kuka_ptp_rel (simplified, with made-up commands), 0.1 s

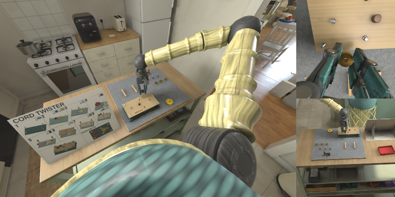R joints 126 64 41 123 -85 -69 -103, 594 -344 1022, -1 0 -100, 42 91 0, 23. Torso joints 749. Base. Head -36 50. Camera 113 -46 1593, 52 -38 -76, -59 -81 0

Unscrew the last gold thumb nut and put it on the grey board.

PTP_REL {A1 -0.03, A2 0.50, A3 -0.50, A4 -2.42, A5 0.44, A6 -0.16, A7 6.03}
GRIP(0.0)
